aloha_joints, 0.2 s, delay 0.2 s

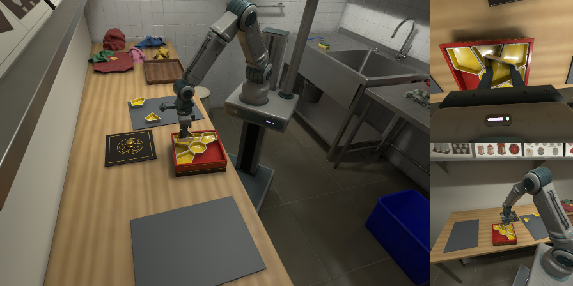R joints 8 34 -17 111 15 37 16, 503 -176 119, 0 -1 -100, -77 -64 0, 37. Torso joints 603. Base. Camera 1237 287 802, -71 -30 -64, -44 90 6
[0.143, 0.593, -0.294, 1.932, 0.260, 0.649, 0.286, 0.34, 0.603, 0.000, 0.000, 0.000]

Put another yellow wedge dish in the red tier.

[-0.064, 0.637, -0.288, 1.883, 0.277, 0.653, 0.516, 0.38, 0.603, 0.000, 0.000, 0.000]
